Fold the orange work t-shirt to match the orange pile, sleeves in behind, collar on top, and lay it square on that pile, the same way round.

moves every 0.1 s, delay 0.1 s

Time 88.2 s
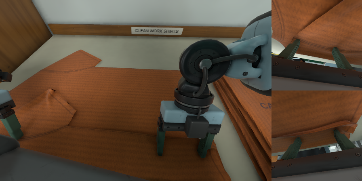C552 R525577262498585448600500495090e597509268 L406578271498588453600500495090e351543247 E512552

R499501485 L499500483e496499486
R500501487 L499500488e497500490
L500500494
R500501497
hold
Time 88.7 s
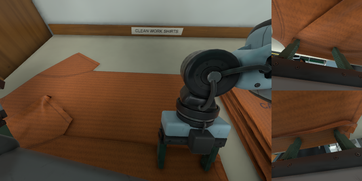C552 R525578256498585448600500496090e598509267 L406578265498588453600500495090e350542241 E512552

hold
R501497501 L500497502502500500500
R501493502 L501494505503500500500
R500490503 L501493507503500500500
R500489504e502504500 L501492509504500500500e500494503
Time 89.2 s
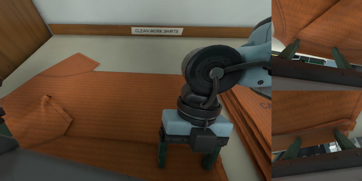C552 R525576256498585447600500496090e598508267 L406576266498590456600500495090e350542242 E512552

R500489506e504507501 L501492510505500500500e501493503
R501490507500501500497e504505500 L501492512504499500497
R501491508501504500500 L501493515504496500500
R502493509502507499494 L502494517504493500496
R503493512503510498500 L503494520504490501500
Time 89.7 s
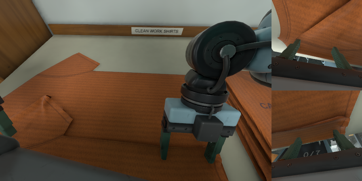C552 R525570260496586448600500492083e600510266 L407572273499593463600500499083e351540244 E512552

R504494514504512498496e509499493 L503494523504488501496
R505494517505513498500e512506494 L504494526504487501500
R506495520505513498495e512508495 L505494529504487501495
R507495523505514498500e509503494 L506495532504486502500
R509495524506515497495 L507495534504485502495
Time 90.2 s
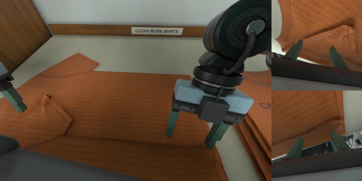C552 R527567268489589456596498471074e605510263 L409569285505595469598501520074e352538251 E512552

R510496526506515497500 L508496536505485501500
R510496527506515498495e507501494 L508496539505485501496
R510497528506515498500 L508496539505485502500
R510497528506515497496 L508497539505485502495
R510498528506515497500e504503498 L508498538505484501500
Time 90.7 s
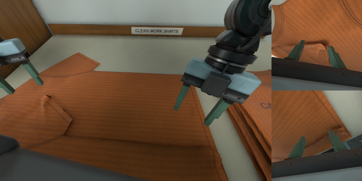C552 R533565283482594472582498443060e609510259 L413566307509598480587502549060e357535263 E512552

R509499527506515497496e504507500 L507499538505484501496e511498520
R510500528504516496500 L508500539504484503500e514498523
R510501528503516495496 L508501539503484503496e517495525
R510501529503516494500 L508501541502484503500e519494526
R510502530503516494497 L508501542502484503497e521494526
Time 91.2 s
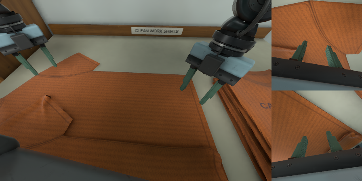C552 R539564299483597484562498421052e609511259 L417566328510599489568501573052e364532275 E512552

R510502531503516494500 L509501543503484504500e522496527
R511503530503516494497 L509501543503484504497
R510502529503515495500 L508502540502485503500
R510503527503515495496 L507502538502485503496
R509503525503515494500 L507502535503485504500
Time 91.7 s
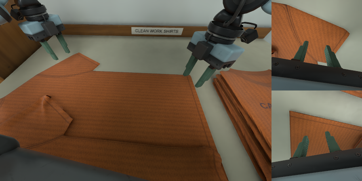C552 R544565315489599493536497407042e604509263 L422566351506600494544502590042e377529289 E512552

R508503522503514495497 L506502531503486504500
R506503519503513495500 L505502526502487503500e520499515
R505504516503513495500 L504502522502487503495e518500512
R504504513502512496500 L504503517502488502500e516500510
R503503510502510497500 L503502514502490502500e512499507
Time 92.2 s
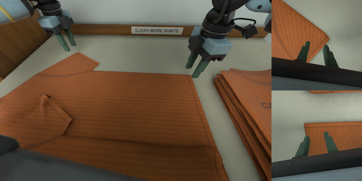C552 R548567325498600499510499401039e599508266 L424567365501600499519501598037e389527298 E512552

R502505507501507498500 L502504510501493501500e509501505
R502506506500505499497 L501505508501495500500
R502506505500504500500 L501505506500496500500
R501505504500503500500 L501506505500497500500
R501505503500503500500 L501506504500497500500
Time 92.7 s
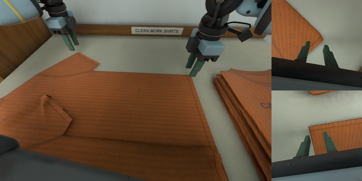C552 R549570329500600500499500400036e596509268 L426570370500600500508500600037e394528301 E512552

R500505502500503500500 L500505502500497500500
L500503501
hold
hold
R501504501 L499504500
R502508501 L499508501
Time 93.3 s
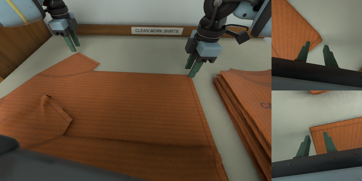C552 R549571330500600500495500400036e596510269 L426571371500600500505500600037e395529301 E512552

R503511501 L498511502
R503511501e502503500 L498511502
R503511501e501501500 L498510502
R502509501 L499509501
hold
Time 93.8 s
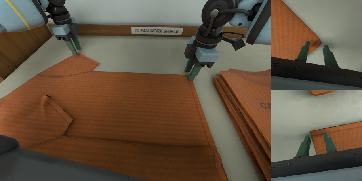C552 R550576330500600500495500400036e597512269 L425576372500600500505500600037e395531302 E512552

L500502500
R500500500
hold
hold
R500502500 L500502500
R500504500 L500503500
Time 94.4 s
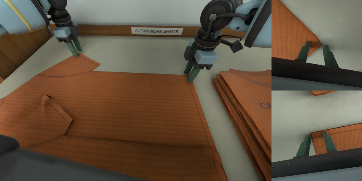C552 R551578330500600500495500400036e597512270 L425578372500600500505500600037e395532302 E512552

R500504500 L500504500
R500504500 L500504500
L500503500
hold
hold
R500503499500500500493 L500502500500500500494
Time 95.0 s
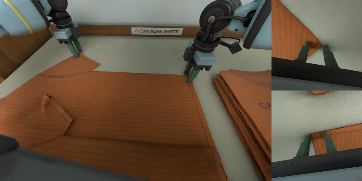C552 R551579331500600500495500400036e597513270 L425580372500600500505500600037e395532302 E512552

R500503498500500500490 L500502499500500500488
R500503498 L500502498
R500503498501500500492 L500502498500500500494
L500502497
R500504498500500500496 L500502498500500501495
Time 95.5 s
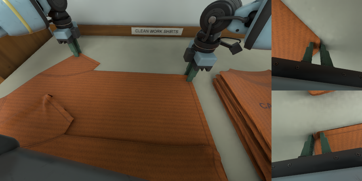C552 R551579330500600500495500400018e597513270 L425580371500600500505500600019e394532301 E512552

R500504497 L500502498
R500504497500500500495 L500502498500500500495
R500503497 L499502497
R501504498500500500497 L499502498500500500497
R501504497 L500502498
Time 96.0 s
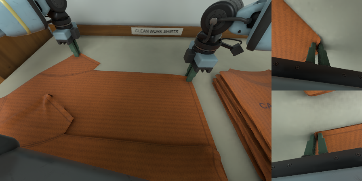C552 R551579329500600501495501400009e598512269 L425580370500600500505500600009e392532301 E512552

R500504497 L500502498
R500504497499500500500 L500502497
R500504497
hold
L500502499
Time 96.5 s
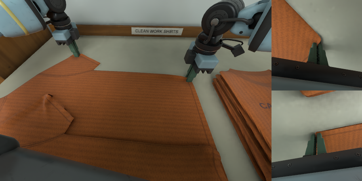C552 R551579327500600500495500400005e599512268 L425580369500600500505500600004e391532300 E512552

hold
hold
R500502499 L499498498
R500500498 L499493495e496501498
R500498498 L500488493
R500496497 L500486492
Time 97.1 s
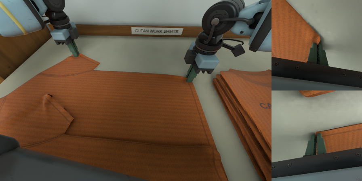C552 R551579327500600500495500400005e599512268 L424579368500600500505500600004e390532299 E512552

R500494497501500500500 L500483491501500500500
R500493497502500500500 L499483489502500500500
R500493497502500500500 L499482486502500500500
R500493495503500500500 L499480484502500500500
R500493494503500500500 L499479483503500500500
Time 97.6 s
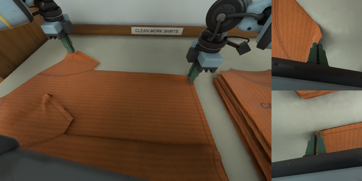C552 R550576325500600502495502400005e600510266 L424569362500600502505498600004e386528296 E512552

R499492494503500500500 L499478481503500500500
R499493494503500500500 L499479479502500499500
R499493493503500500500 L498479478502500499500
R499493493503500500500e506499495 L498479478503500500500
R499493492503500500500e508504496 L499479477503500500500
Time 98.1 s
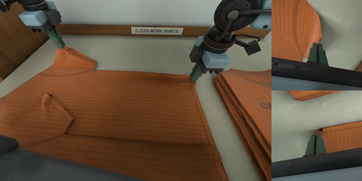C552 R550572322500600508495508400005e603507262 L424558351501600508505492600004e378524289 E512552

R500495492503500500500e510506495 L499480476503500500500
R500495491503500500500e508503495 L498481476502500500500e489489484
R500494491e507502495 L498482476502500500500e489487483
R500494491502500500500e507502495 L499482476502500500500e490491485
R499495491503500500500e507503495 L498484476502500500500e490492485
